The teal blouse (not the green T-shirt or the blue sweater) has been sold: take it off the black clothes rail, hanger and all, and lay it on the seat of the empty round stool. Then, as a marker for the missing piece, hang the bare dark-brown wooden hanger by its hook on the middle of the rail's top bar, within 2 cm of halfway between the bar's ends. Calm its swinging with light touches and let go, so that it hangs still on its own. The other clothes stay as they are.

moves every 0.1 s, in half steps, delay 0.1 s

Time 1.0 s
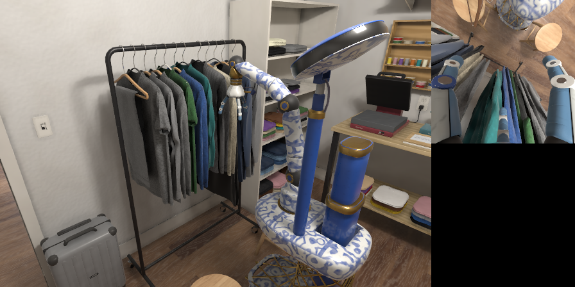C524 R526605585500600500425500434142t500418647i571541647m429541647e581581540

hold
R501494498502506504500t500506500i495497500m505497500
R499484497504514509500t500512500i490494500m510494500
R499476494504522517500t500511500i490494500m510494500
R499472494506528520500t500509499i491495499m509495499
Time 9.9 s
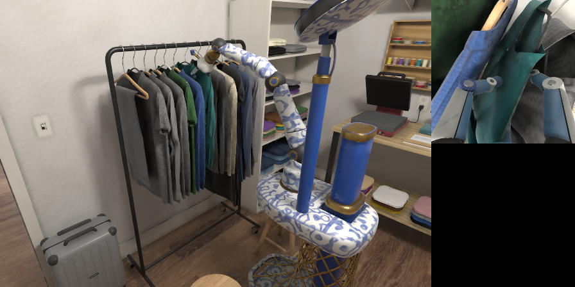C524 R474565624451567555575500567043t500490642i530523647m468526647e568559553

R500498500i500482499m508478497
Ri499482498m509477496
hold
R500498500
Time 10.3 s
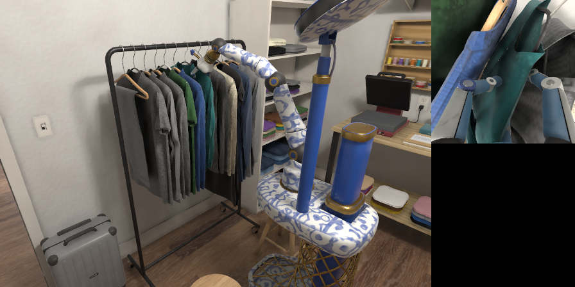C524 R474565624451567555575500566042t500489643i530521647m469524647e568559553

R498494499503502502500
R498490496508504503500
R499484494511506502500
R500480493511508502500
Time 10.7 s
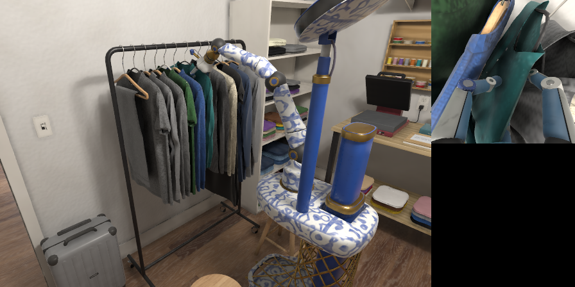C524 R474564624452566558576499565042t500489643i530521647m468524647e568559552

R503474492508506503500
R508466488505502503500
R515462484
R519462481503500502500
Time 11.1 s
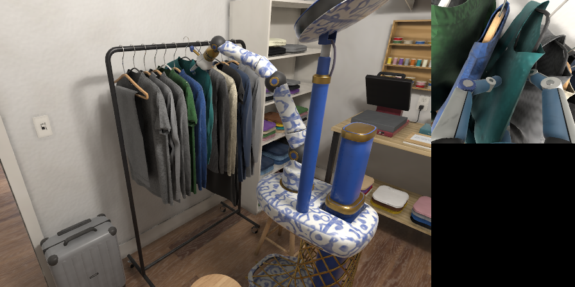C524 R475558622453562563578496562042t500488643i530521647m468523647e567558549

R523466475
R527468470
R534470462
R534474462
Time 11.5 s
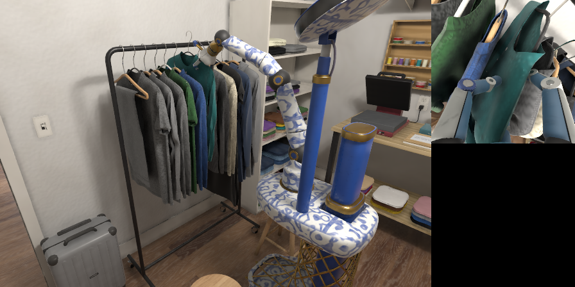C524 R480552617453562563578496562042t500488643i530521647m468523647e571555546

R523484475
hold
hold
hold
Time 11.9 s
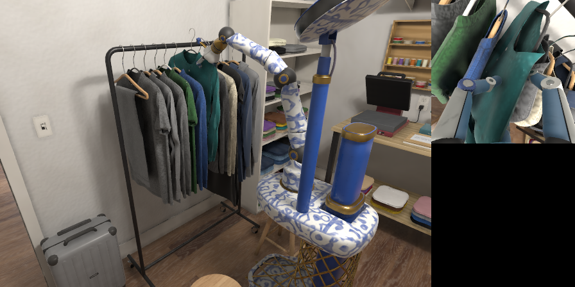C524 R484549612453562563578496562042t500488643i530521647m468523647e575553541

R519492489502498501500
R538486474502496501500
R561480461502496501500
R571478453502494501500
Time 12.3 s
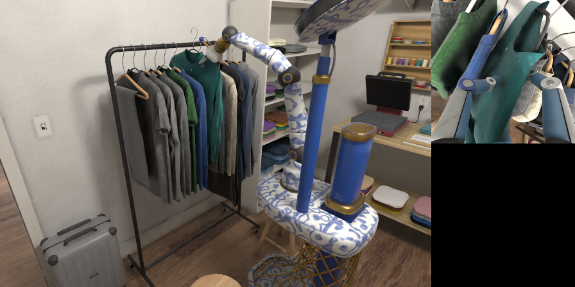C524 R488548609452562562577496564042t500488643i530521647m468523647e579551538

R583474444500492500500
R598470437500490500500
R609466434501488498500
R618460435501488498500e542506405
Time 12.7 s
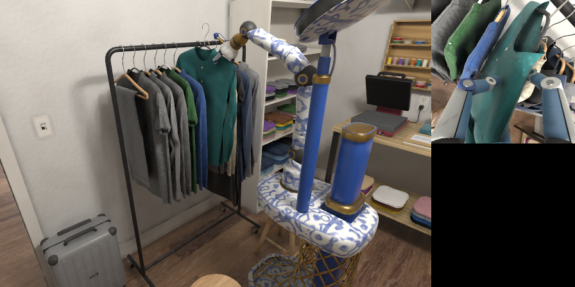C524 R507543597448561560573495568042t500488643i530521647m468523647e591548520

R621452445498484499500e535510430
R623446456498480499500e534508458
R625444464500476500500e532504480
R629446469500476500500e529502495
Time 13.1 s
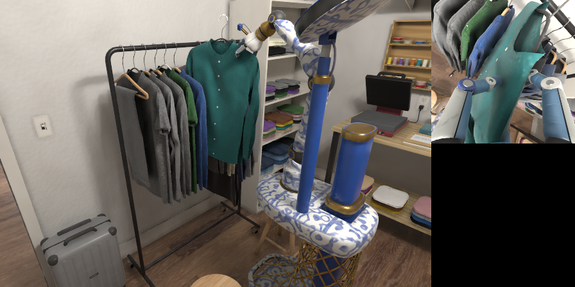C524 R531533586441562553564495577042t500488643i530521647m468523647e600550504

R631462477501472498500
R634482491501468498500
R637508509498464499500
R635532520498462499500
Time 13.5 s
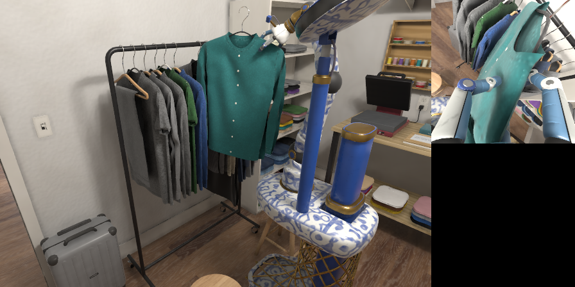C524 R559526581432561540547495588042t500488643i530521647m468523647e607550503

R625558520499462497500
R611578512501466498500
R595596499500472500500
R573606490498474499500
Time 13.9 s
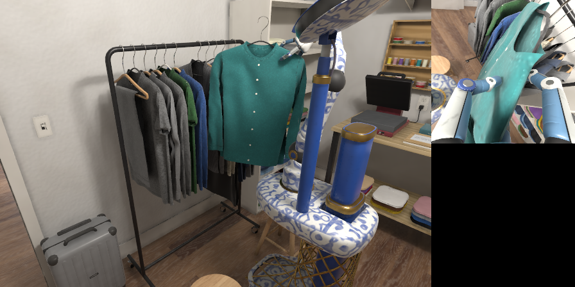C524 R583539583424561522524494597042t500488643i530521648m468523647e612550508

R518598495499468497500e534508495
R459576505499460497500e520500520
R405548515499456497500e493490545
R374522522499456497500e463482564
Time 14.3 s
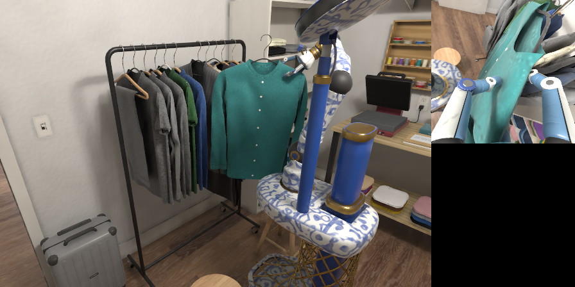C524 R583557582421561503499495600042t500488643i530522648m468522647e618552506

R360510522500456500500
R359508519499456502500
R361512506499460502500
R362514490501466503500
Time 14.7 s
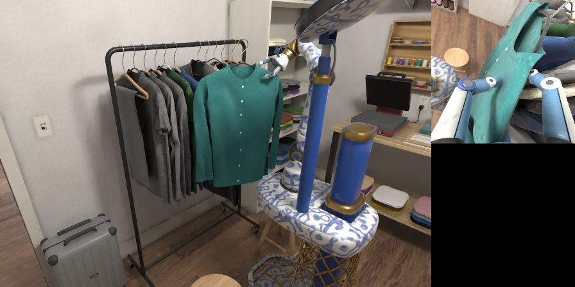C524 R555560586425563478468495595042t500488643i530522648m468523647e607548521

R371518460500476504500
R384522433500486504500
R396524414
R401524406501498503500
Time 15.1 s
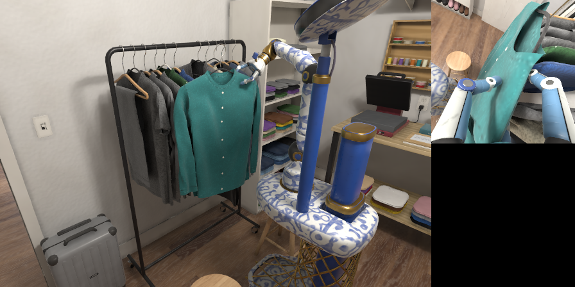C524 R529565576429563467454495589042t500488643i530522648m468522647e601548525

R402524404
R403526402
R405526404498500503500
R405526404
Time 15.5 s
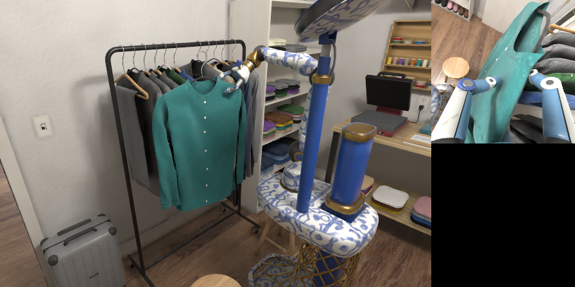C524 R508571557430563466453494588042t500488643i530521648m468522647e606548520

R406524406
R412522411
R425520421
R434518432
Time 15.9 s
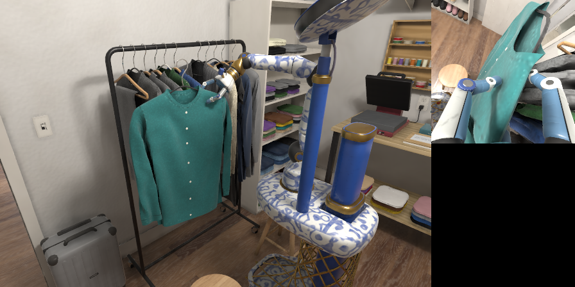C524 R488577538430563466452495588042t500488643i530521648m468522647e604548520

R446512444
R458508459498500503500
R477504476
R493500493
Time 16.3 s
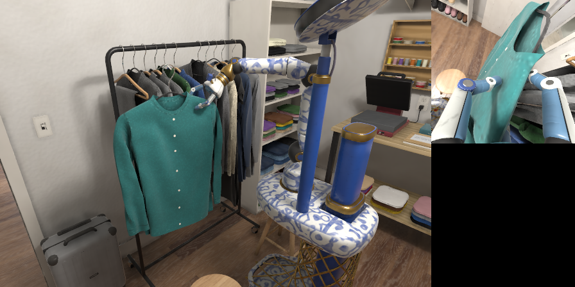C524 R478580527430563466452495588042t500488643i530521648m468522647e598548521

R500496500
hold
R501498498497500501500
R500508486488500497500
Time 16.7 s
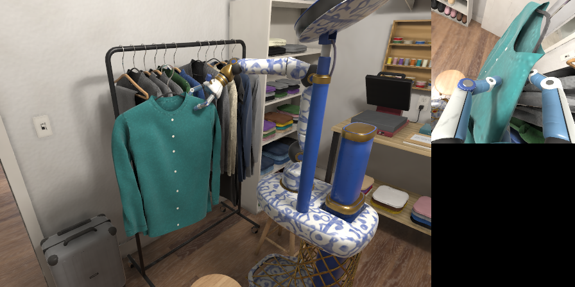C524 R477580527430562466452495588042t500488643i530521648m468522647e598548521

R495520471478502493500
R491530459470502491500
R491534451465502487500
R491540444460502484500
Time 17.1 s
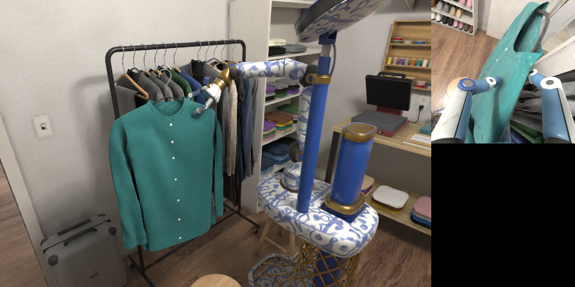C524 R476585520433561457454511588042t500488643i530521648m468523647e596548521

R489542439459502483500
R489546439457502482500
R491548440456502484500
R493560448456502484500
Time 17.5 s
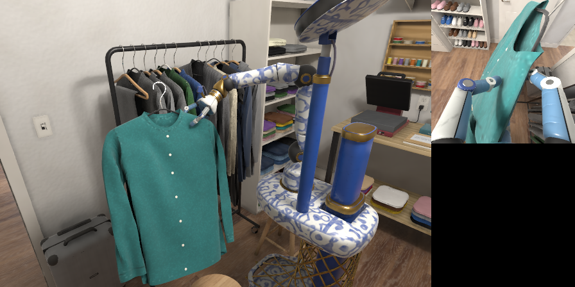C524 R474594507440554442459541581042t500488643i530520648m469524647e591548522

R496572457456502484500
R498590470454502483500
R500604478455500481500
R502612485455500481500
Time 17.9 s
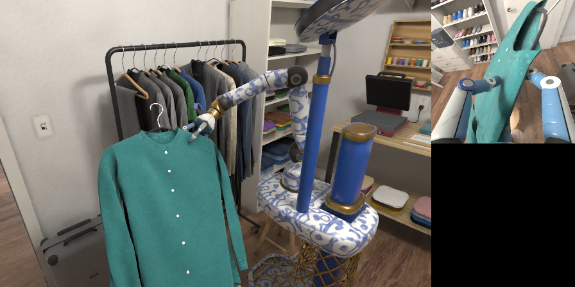C524 R473610498444542428467568565042t500488643i531519648m469525647e581549524

R504614486457502482500e402532523
R504614486457502482500
R504616486455502481500
R505622492456502484500
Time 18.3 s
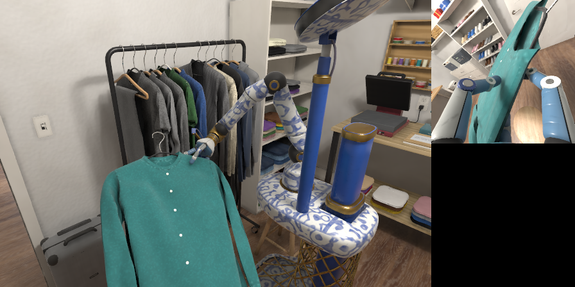C524 R474634494448527419479588542042t500488644i532518647m470525647e562555529

R509628496459500483500
R515632507466500486500
R520632517472500489500e400620552
R523630527477500492500e415626550
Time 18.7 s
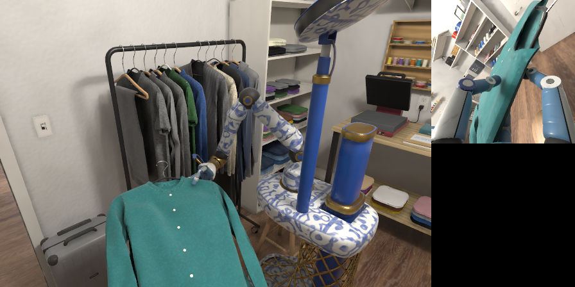C524 R476660494450511414489598519042t500487644i532518647m471525647e538574539

R524632530481500493500e431632548
R524630530481500493500
R526628531481500493500
R534626536485500493500
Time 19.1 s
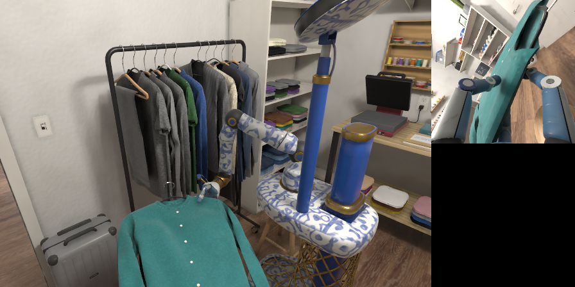C524 R481688500450502413495600506043t500487644i532518647m471525647e523601550

R541620540489500495500e489628536
R547610545
R549598546
R547582545
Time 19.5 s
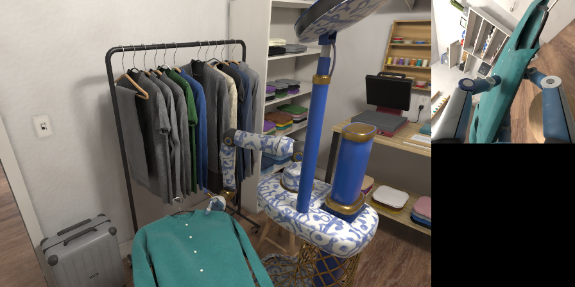C524 R490712508451499413497600500043t500487644i532518647m471525647e520628558

R543570537
R534556529
R525544523e513546509
R513524513
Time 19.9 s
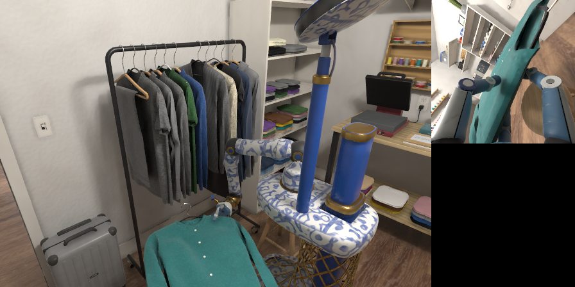C524 R498726516451499413497600500043t500487644i532518647m471525647e524644564

R505508503
hold
R500498500497502501500
R500498500
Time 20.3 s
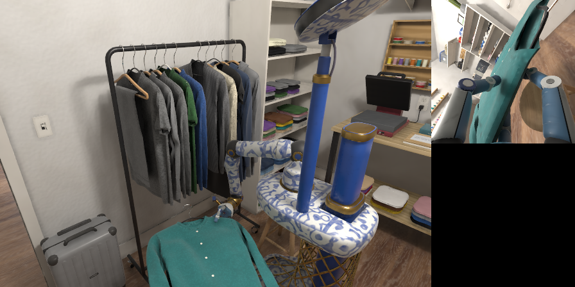C524 R499728517450499413498600501043t500487644i532518647m471525647e525647564

hold
hold
R500502500e500506500
R500512500e500514500
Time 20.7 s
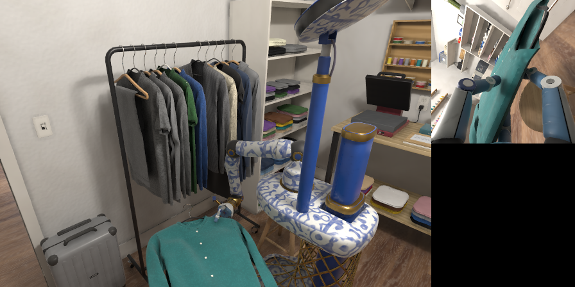C524 R499728517450500414498600501043t500487644i532518647m471525647e525647564

R501522498e500524500
R501530498e500534500
R500540500e502542501
R500548500e502552501
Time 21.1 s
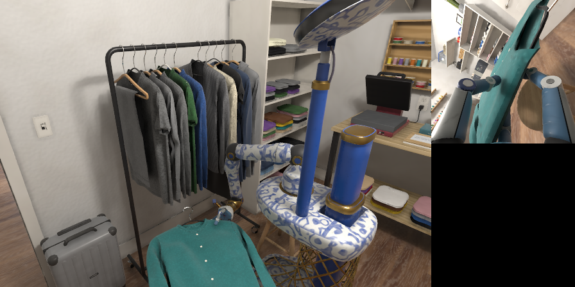C524 R499733517450500414498600501043t500487644i532518647m471525647e524651564

R500556500e503558502
R500556500e503560502
R500552500e503554502
R500546500e502550501
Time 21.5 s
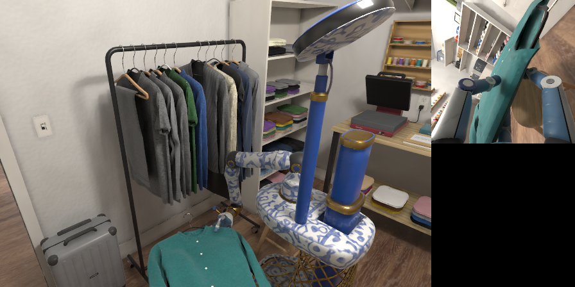C524 R499745517450500413498600501043t500487644i532518647m471525647e525663564

R500548500e502550501
R502548501e502550501
R503546499e502548501
R501544498e502548501
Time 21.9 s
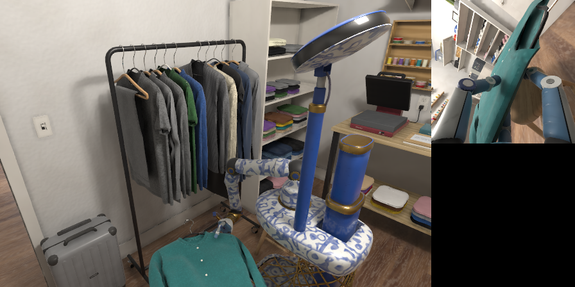C524 R499755517450500413498600501043t500487644i532518647m471525647e525673564

R500546500e502548501
R500546500e502548501
R500546500e502548501
R500544500e500546500
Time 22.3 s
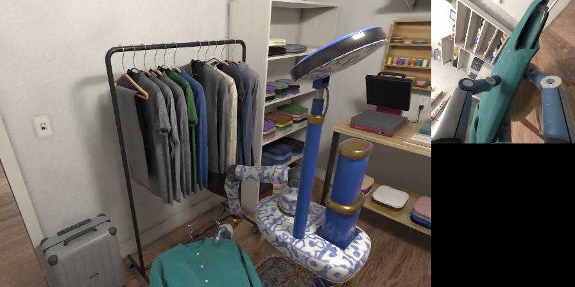C524 R499765517450500414498600501043t500487644i532518647m471525647e525683564

R500546500e502548501
R500544500e502548501
R500544500e502548501
R500542500e502546501
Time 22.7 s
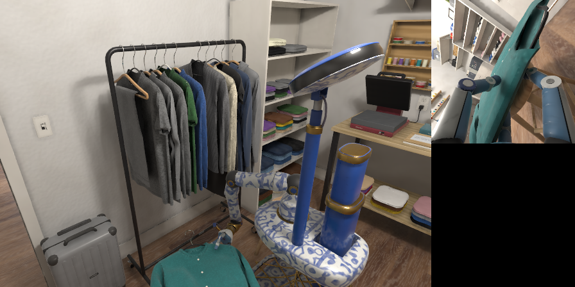C524 R499775517450500414498600501043t500487644i532518647m471525647e525693564

R501544498e502546501
R501544498e502548501
R500544500e502546501
R500538500e500542500
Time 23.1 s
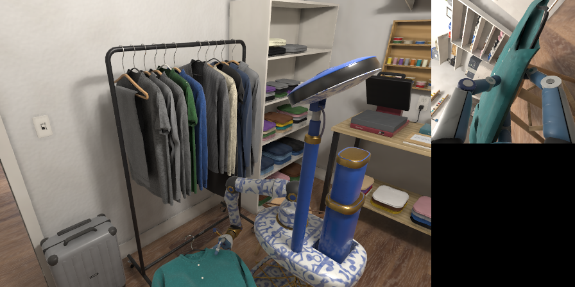C524 R499783517450500414498600501043t500487644i532518647m471525647e525702564

R502530501e497534501
R500522500e501522503
R500510500e502516501
R500502500e501508498
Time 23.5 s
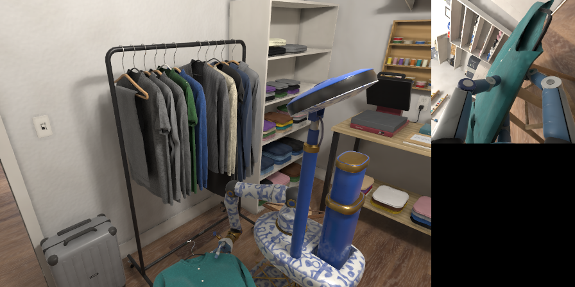C524 R499790517450500414498600501042t500487644i531520647m469523647e525709564

Re502504501
hold
hold
Rt500525483i500498500m501496500
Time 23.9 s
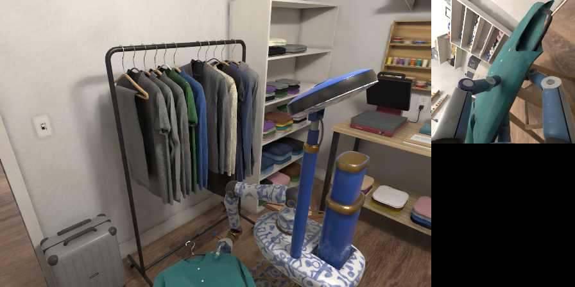C524 R499790517450499414498600500042t500487644i531520647m469523647e525709564

R500502500500500500500t500513493i500499500m500497500
Rt500499500i500499500m500499500
Rt500496501i501497500m500498500
Rt500497500i502497500m499498500
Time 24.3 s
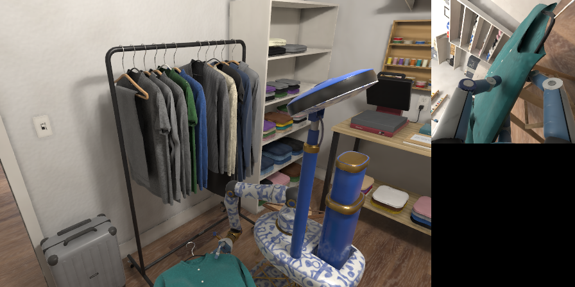C524 R499790517450500414499600501046t500487644i530524647m468526647e525709564

Rt500499499i503499500m498499500
Rt500498499i505500500m497500500
Rt500484501i511502500m491502500
Rt500470501i516504499m484504499
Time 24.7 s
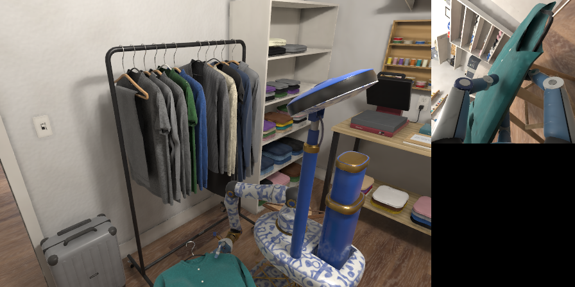C524 R499790517450500414498600501051t500482644i533523647m466525647e525709564

Rt500471501i516506499m483505499
Rt500483501i508503500m491502500
Rt500495501i501501500m498500500
Ri496498500m503498500
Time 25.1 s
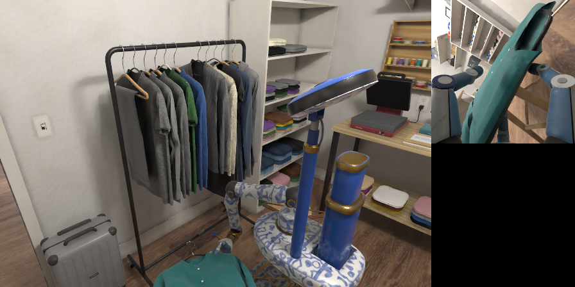C524 R499790517450499414498600500091t500452646i549528646m450529647e525710564

Ri495498500m504497500
Ri495497500m505497500
Rm504497500
Rm504498500
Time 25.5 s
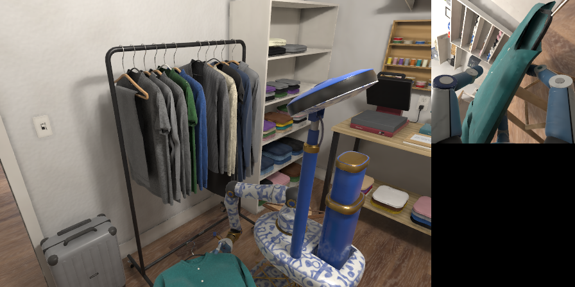C524 R499790517450499414498600500084t500452647i543525646m455526647e525710564

Rm503498500
Rm502499500
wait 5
R513498520
R525498542
R534498562e532502547
